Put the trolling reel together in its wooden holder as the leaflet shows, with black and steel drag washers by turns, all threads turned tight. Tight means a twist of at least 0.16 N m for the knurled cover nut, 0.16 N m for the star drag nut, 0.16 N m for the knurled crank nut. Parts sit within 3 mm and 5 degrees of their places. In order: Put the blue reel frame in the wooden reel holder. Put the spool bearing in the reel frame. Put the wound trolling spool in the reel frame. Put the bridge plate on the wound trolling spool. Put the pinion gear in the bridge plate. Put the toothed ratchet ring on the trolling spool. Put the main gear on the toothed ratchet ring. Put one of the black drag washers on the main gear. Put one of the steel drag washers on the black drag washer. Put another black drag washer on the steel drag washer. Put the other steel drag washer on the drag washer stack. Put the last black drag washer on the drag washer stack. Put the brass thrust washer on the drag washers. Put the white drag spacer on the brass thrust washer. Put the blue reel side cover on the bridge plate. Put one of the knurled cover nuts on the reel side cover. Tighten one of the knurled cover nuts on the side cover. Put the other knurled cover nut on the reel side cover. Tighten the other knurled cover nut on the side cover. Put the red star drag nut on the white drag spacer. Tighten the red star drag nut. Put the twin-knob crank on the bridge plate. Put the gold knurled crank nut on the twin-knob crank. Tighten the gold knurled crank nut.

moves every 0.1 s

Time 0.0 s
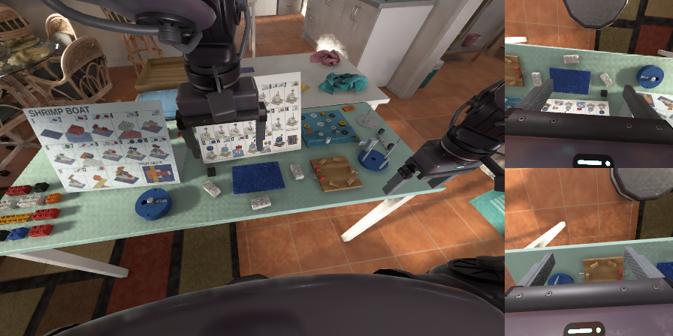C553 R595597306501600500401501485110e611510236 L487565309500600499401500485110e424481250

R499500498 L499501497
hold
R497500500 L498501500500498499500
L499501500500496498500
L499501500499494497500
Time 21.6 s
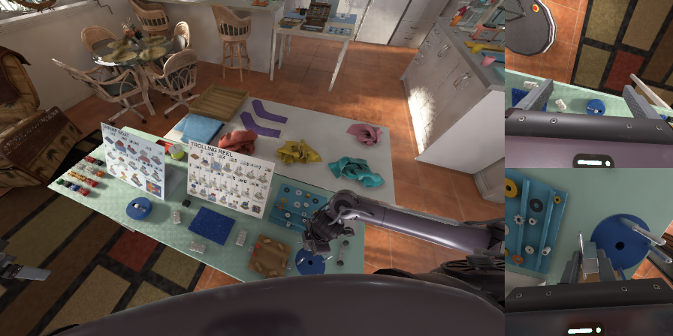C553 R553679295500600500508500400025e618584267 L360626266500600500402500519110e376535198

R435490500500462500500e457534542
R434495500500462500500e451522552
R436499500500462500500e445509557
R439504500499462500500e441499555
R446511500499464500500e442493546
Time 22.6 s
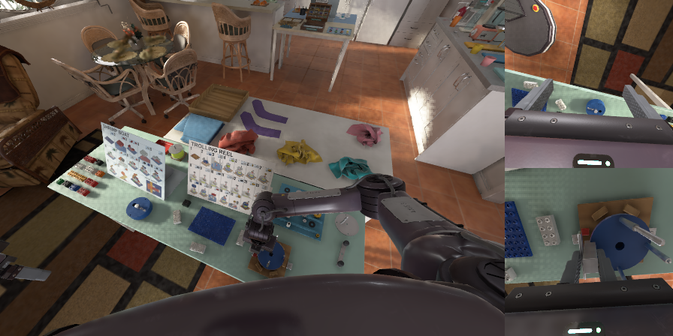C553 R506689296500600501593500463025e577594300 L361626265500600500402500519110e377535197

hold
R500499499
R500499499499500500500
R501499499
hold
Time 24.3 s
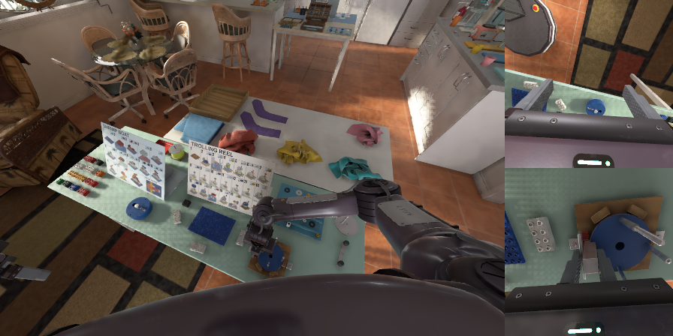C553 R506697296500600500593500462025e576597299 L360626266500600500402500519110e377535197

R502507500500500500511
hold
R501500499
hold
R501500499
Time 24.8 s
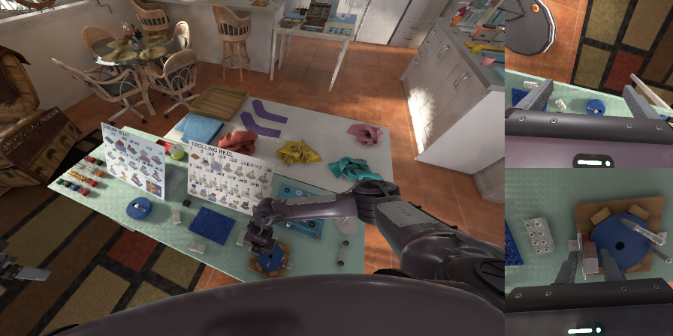C553 R507699296500600500593500462036e575597298 L360626266500600500402500519110e377535197

hold
hold
R501491499
R501480499
R501471500
R501466500
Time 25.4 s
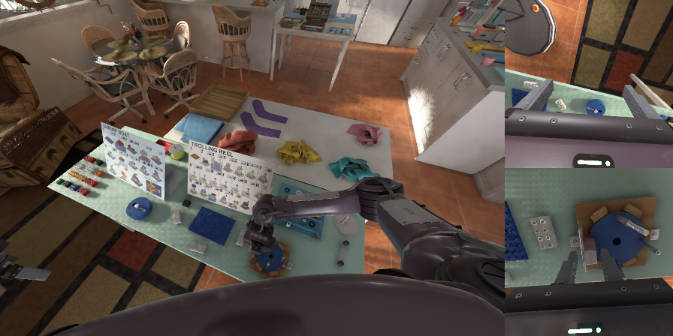C553 R507691296500600500593500462036e577595299 L360626266500600500402500519110e377535197

R501464500e500485511
R502464500500500500490e498477517
R508467503e502469519
R517472508e509465516
R529483516e521468507
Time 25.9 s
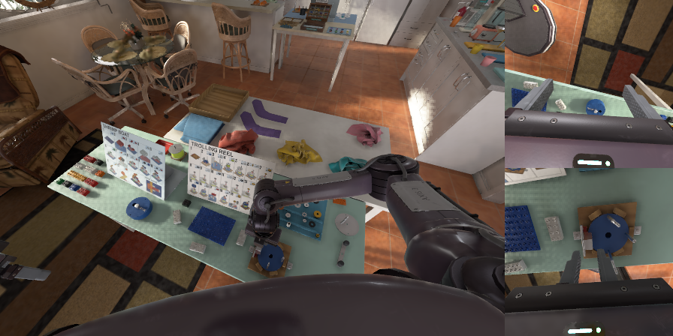C553 R510673298500600501593501462026e580581307 L361626266500600500402500519110e377535197

R540494522e531476496
R546504525499499500500
R549511527
R549515528e533496479
R548518528e527498480
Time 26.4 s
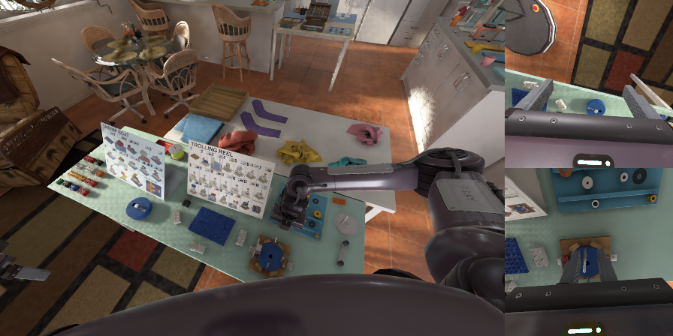C553 R533676312500600500593500463026e599573300 L360626266500600500402500519110e377535197

R548521527e521496484
R547523527501499500500
R544527525
R540532522
R530535516
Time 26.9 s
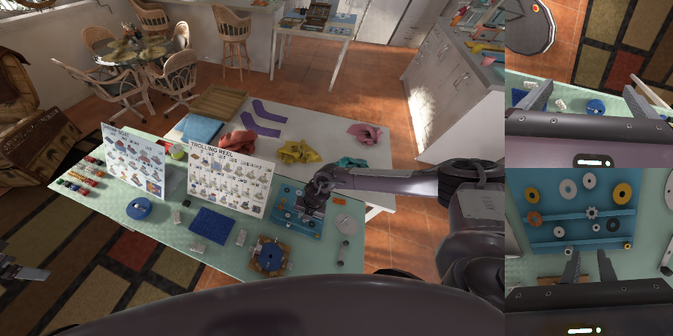C553 R557690327500600500593500464026e606574294 L360626266500600500402500519110e377535197

R518534510
R508524504
R502512500
R500504499
hold
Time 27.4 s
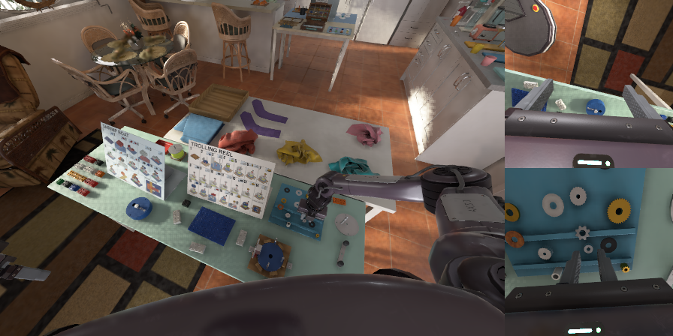C553 R562701329500600500593500464026e602579294 L360626265500600500402500519110e377535197

hold
hold
R501507500
R501514500500499500500
R500516499
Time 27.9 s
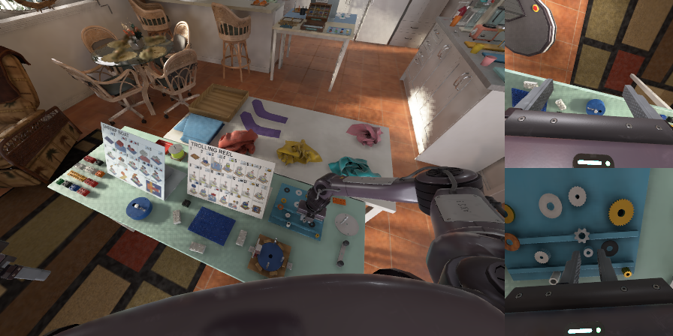C553 R562705330500600500594500465026e601580295 L360626266500600500402500519110e377535197

R500513499
R501507499
hold
R501500499
R501500499500500500484
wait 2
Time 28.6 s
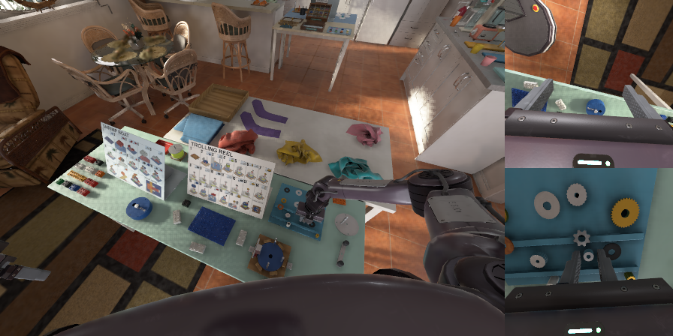C553 R562708329500600500594500465026e599583295 L360626265500600500402500519110e377535197

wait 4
R501499499500500500494
hold
hold
hold
R501485500
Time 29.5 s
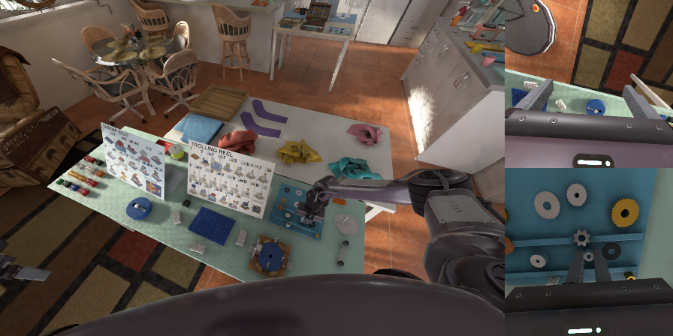C553 R562708329500600500594500465015e599583295 L360626265500600500402500519110e377535197

R499468499
R493457493500495501500e517475498
R486454484500489500500
R476456475499486500500
R466461467499486500500
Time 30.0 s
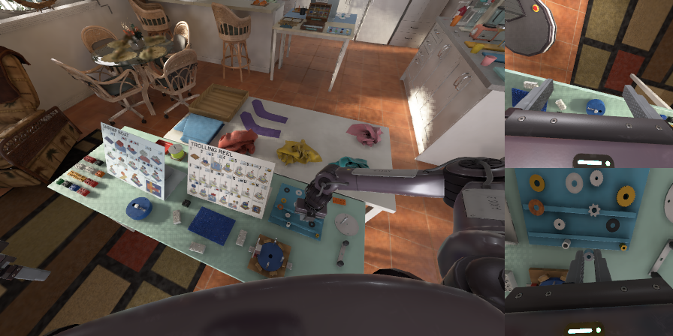C553 R554684322500600500598500480015e607571293 L360626265500600500402500519110e376535197

R460467463500485500500
R458471461500485500500
R457475460499485500500
R457478459499485500500e474504521
R459485460500486500500e467507523
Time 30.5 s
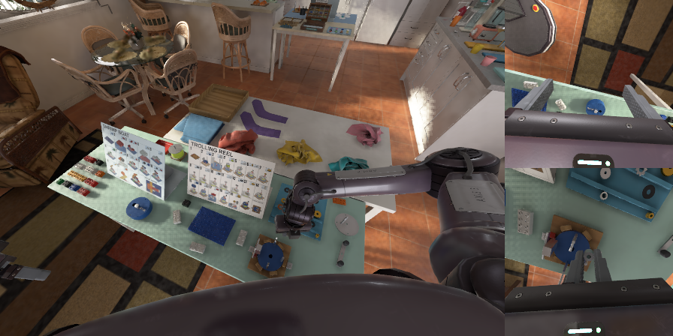C553 R530670301500600500600500508015e601571300 L360626266500600500402500519110e377535197

R463495464500487500500
R472510473500489500500
R483521482500491500500
R493527491
R499528497
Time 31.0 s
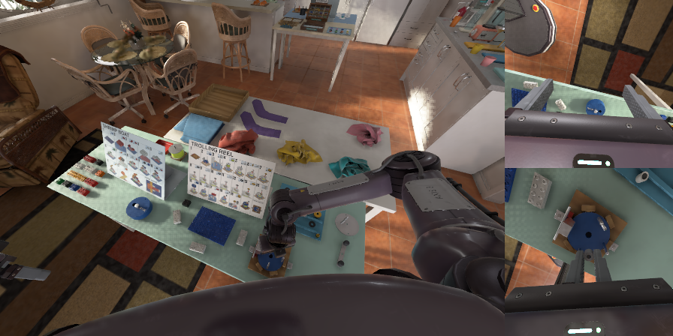C553 R520679290500600500597500524015e587579305 L361626266500600500402500519110e377535197

R501527499
R501526499
R501524500
R501520499500499500500
R501511499
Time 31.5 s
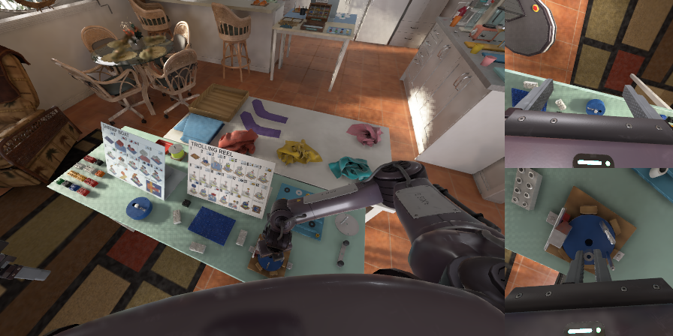C553 R519692290500600500597500524015e584585303 L360626266500600500402500519110e377535197

hold
hold
hold
hold
hold
R501509500
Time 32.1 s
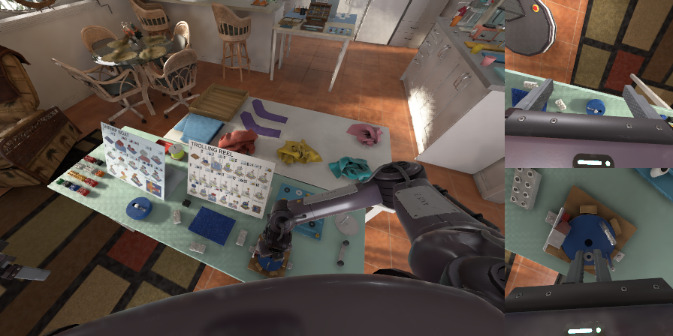C553 R519692290500600500597500524015e584586303 L360626266500600500402500519110e377535197

R501519500
R501523499
R501521498500500501500
R501514499
R501507499
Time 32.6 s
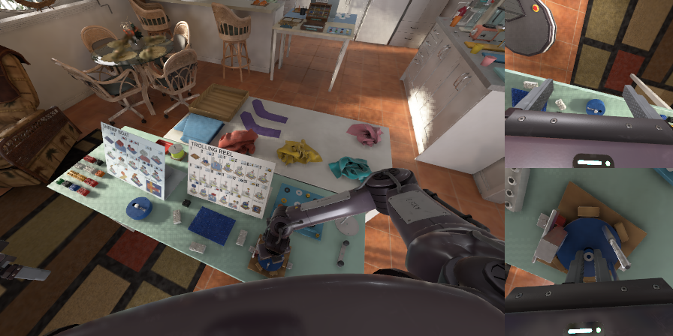C553 R520702290500600500597500524015e582590301 L360626266500600500402500519110e377535197

R500504499
R501504499
hold
hold
hold
R501502500
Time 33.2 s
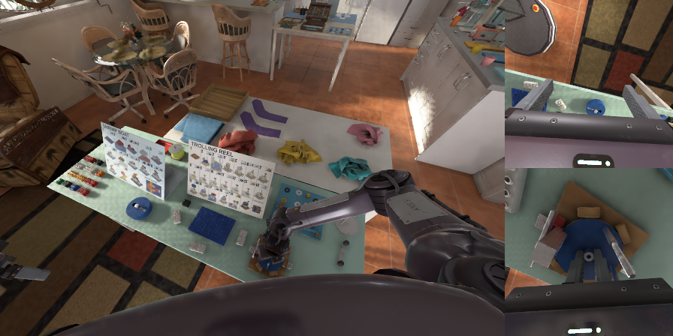C553 R519704290500600500597500524015e582591301 L360626266500600500402500519110e377535197

R501504500500500500510
R501503499500500500509
R501501499
hold
hold
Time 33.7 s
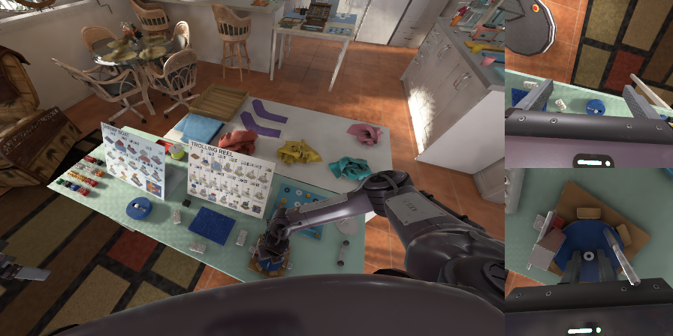C553 R519705290500600500597500524024e581591301 L360626266500600500402500519110e377535197

hold
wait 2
R501487499e501492504
R501472499
R501461500
R501456499
